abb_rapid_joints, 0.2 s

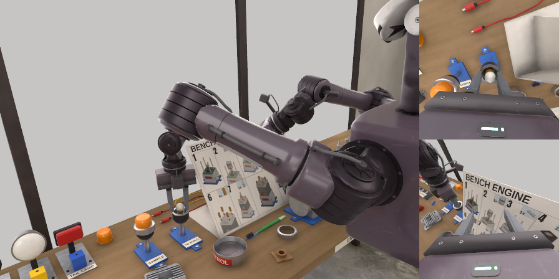R joints 86 36 -68 119 -67 -32 -54, 535 24 247, 67 46 -58, 57 -82 0, 69. L joints 121 31 -134 80 -68 30 -70, 571 259 110, -1 0 -100, -41 -91 0, 33. Torso joints 663. Base. Camera -197 699 618, 76 -56 -33, -61 -79 -6
T_ROB_R: MoveAbsJ [85.7,35.9,-68.3,118.6,-66.8,-32.2,-53.9], vmax, fine, tool0;
T_ROB_R: g_MoveTo 68.6;
T_ROB_L: MoveAbsJ [121.2,31.1,-134.2,80.4,-68.0,30.4,-69.6], vmax, fine, tool0;
T_ROB_L: g_MoveTo 33.5;
Set_torso [663.1];
Set_base [0.0,0.0,0.0];

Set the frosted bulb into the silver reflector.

T_ROB_R: MoveAbsJ [85.7,36.0,-68.3,118.7,-66.8,-32.2,-53.9], vmax, fine, tool0;
T_ROB_L: MoveAbsJ [121.2,31.1,-134.0,80.5,-68.2,30.3,-68.9], vmax, fine, tool0;
T_ROB_L: g_MoveTo 38.8;
